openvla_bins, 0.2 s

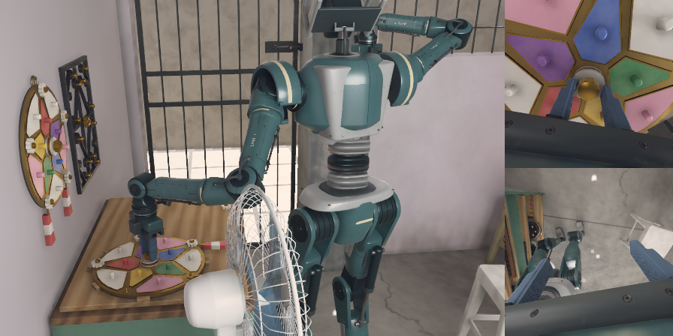R 418 -338 1772, 1 94 34, 89 -17 42, 110. L -295 243 1361, 1 94 34, 66 25 -71, 36. Base. Camera 753, -1 -94 -34

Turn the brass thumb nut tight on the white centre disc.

128 128 128 128 128 128 255 128 128 128 126 52 101 82 128 128 128
